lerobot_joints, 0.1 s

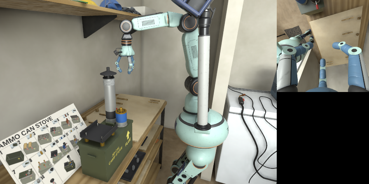R joints -25 2 92 -3 80 70, 386 167 427, 1 0 -100, 71 -70 1, 60, tips 0 -38 146, 33 19 146, -33 19 147. Torso joints 303. Base. Camera -66 1107 659, 35 -87 -34, -93 -37 0
{"j1.pos": -24.9, "j2.pos": 2.1, "j3.pos": 91.9, "j4.pos": -2.8, "j5.pos": 80.4, "j6.pos": 70.0, "grip.pos": 42, "thumb_x.pos": 0.0, "thumb_y.pos": -38.2, "thumb_z.pos": 146.4, "index_x.pos": 32.9, "index_y.pos": 19.1, "index_z.pos": 146.3, "middle_x.pos": -33.1, "middle_y.pos": 19.0, "middle_z.pos": 146.6, "t1.pos": 302.9, "forward.pos": 0.0, "left.pos": 0.0, "turn_left.pos": 0.0}

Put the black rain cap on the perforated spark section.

{"done": true}
